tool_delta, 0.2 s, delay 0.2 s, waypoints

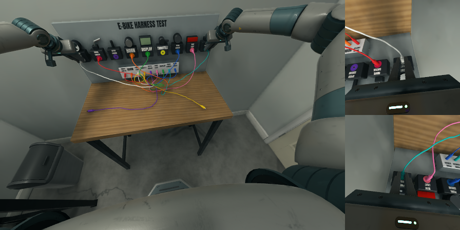R 231 346 803, -13 73 68, -98 0 -18, 13. L -541 346 662, -12 73 67, -98 0 -18, 13. Base. Camera 556, 0 80 60, 100 0 0

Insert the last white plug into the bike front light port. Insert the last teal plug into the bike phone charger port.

R490500510501497500487 L490501510499497500487
